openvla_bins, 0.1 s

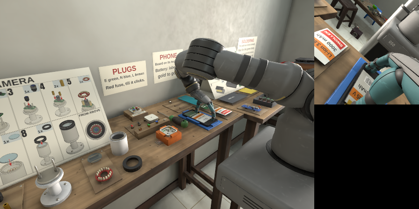R 215 43 719, 13 88 45, 60 29 -75, 81, tips 13 -8 104, 18 86 105, 3 89 105. Base. Camera 357, -5 -92 -39

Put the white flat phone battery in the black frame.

127 122 125 128 128 128 255 128 128 128 128 128 128 128 127 128 128 128 128
